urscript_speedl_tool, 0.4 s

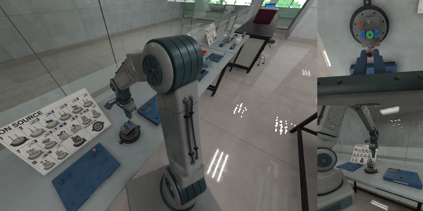R -175 524 436, -1 100 0, -79 -1 62, 13. Base. Camera 698, 0 71 70, 100 0 0

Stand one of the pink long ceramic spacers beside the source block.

speedl(in_tool([-0.009, -0.001, 0.016, 0.00, 0.00, 0.00]), a=5)
rq_move(234)
set_base([0.000, 0.000, 0.000])
